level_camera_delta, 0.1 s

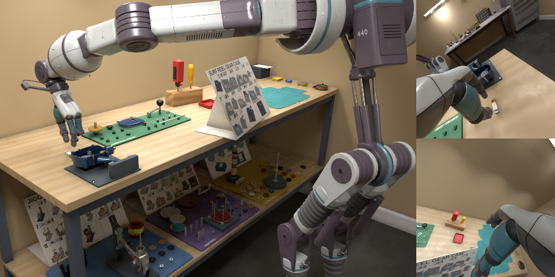R 166 17 1769, 0 100 0, -44 0 90, 119, tips 21 -14 152, 30 130 154, 6 130 155. L -467 524 1272, 0 100 0, -77 0 64, 14, tips 21 -34 153, 23 -82 155, 9 -54 93. Base. Camera 584, 1 37 93, 100 -3 0

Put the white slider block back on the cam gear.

R500500500t500500500 L496519494500505500500t500500500i500500500m500500500 B500500500
